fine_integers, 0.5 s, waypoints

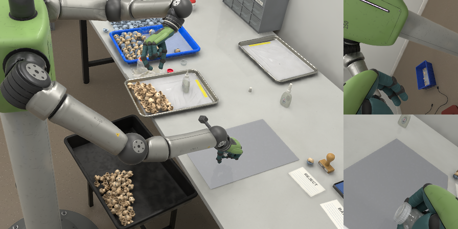R 718 -145 23, -5 13 -99, 94 34 0, 0, tips 7 21 124, 20 31 97, 6 32 98, -10 41 59, -22 41 54. L 462 23 350, 0 -50 -87, 98 16 -9, 26, tips 15 -27 125, 24 -67 125, 6 -68 126, -10 -40 66, -21 -40 60. Camera 161 -1213 1233, 22 72 -65, 97 -22 8
71792,-14486,2299,-17431,-24691,-1172,0,667,2129,12373,1987,3148,9743,581,3224,9784,-1040,4146,5919,-2166,4068,5397,46156,2286,34993,17624,21164,-5611,2593,1548,-2655,12451,2402,-6744,12519,607,-6752,12568,-962,-4003,6577,-2108,-3951,5957

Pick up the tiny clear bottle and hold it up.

71792,-14489,2305,-17431,-24690,-1169,2058,1466,2225,12375,2387,6357,12520,581,6324,12485,-1040,4046,6619,-2066,3868,5997,46154,2281,34992,17625,21164,-5611,2581,1550,-2666,12451,2395,-6714,12557,604,-6760,12565,-966,-3995,6566,-2087,-3961,5966
